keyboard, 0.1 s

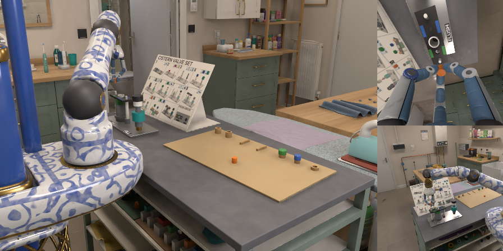R -325 312 1580, -1 100 1, -98 -1 19, 10, tips 0 -11 146, 14 7 146, -10 7 146. Base. Camera 503, 0 32 95, 100 0 0

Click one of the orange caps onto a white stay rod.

> f6 w1 z2
